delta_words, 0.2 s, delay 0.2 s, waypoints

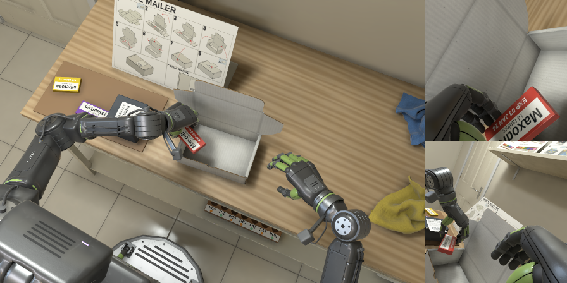R 163 975 289, -43 84 32, -35 -48 80, 50, tips 15 14 124, 21 79 125, 4 79 125, -13 79 122, -27 82 109. L -90 1123 488, -8 99 11, -79 0 -61, 43, tips 15 -16 124, 21 -75 125, 4 -75 125, -12 -70 121, -27 -72 110. Base. Camera 2058, 0 93 37, 100 0 0

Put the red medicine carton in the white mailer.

R right 0 tipaway 0 close 1t500500500i500500500r500500500l500500500 L right 51 down 19 near 11 ccw 17 close 14t501490498i500505500m500503499r500500500l500500500 B500500500
